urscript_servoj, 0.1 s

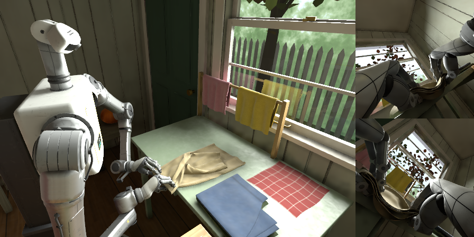R joints -10 12 -59 87 -115 -56 119, 397 36 820, 86 11 -50, 49 7 87, 2, tips 16 34 132, 23 51 133, 6 53 133, -11 62 132. L joints 28 47 -113 94 -95 -90 141, 359 138 819, 79 -43 -43, -38 21 -90, 1, tips 16 -37 135, 26 -54 136, 8 -55 136, -11 -51 132. Torso joints 798. Base. Camera 218 -732 1598, 25 85 -46, 96 -29 -2
servoj([-0.1735, 0.2178, -1.0224, 1.5111, -2.0123, -0.9707, 2.0796]) # right
rq_move(250) # right
set_thumb([0.016, 0.034, 0.132]) # right
set_index([0.023, 0.051, 0.133]) # right
set_middle([0.006, 0.053, 0.133]) # right
set_ring([-0.011, 0.062, 0.132]) # right
servoj([0.4946, 0.8243, -1.9782, 1.6339, -1.6645, -1.5623, 2.4605]) # left
rq_move(253) # left
set_thumb([0.016, -0.037, 0.135]) # left
set_index([0.026, -0.054, 0.136]) # left
set_middle([0.008, -0.055, 0.136]) # left
set_ring([-0.011, -0.051, 0.132]) # left
set_torso([0.798])
set_base([0.000, 0.000, 0.0000])

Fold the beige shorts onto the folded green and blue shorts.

servoj([-0.1754, 0.2193, -1.0248, 1.5085, -2.0144, -0.9746, 2.0828]) # right
rq_move(255) # right
set_thumb([0.018, 0.061, 0.120]) # right
set_index([0.019, 0.032, 0.124]) # right
set_middle([0.005, 0.041, 0.128]) # right
set_ring([-0.011, 0.052, 0.131]) # right
rq_move(255) # left
set_thumb([0.022, -0.081, 0.112]) # left
set_index([0.018, -0.030, 0.123]) # left
set_middle([0.005, -0.040, 0.128]) # left
set_ring([-0.011, -0.052, 0.132]) # left
set_base([0.000, 0.000, 0.0002])
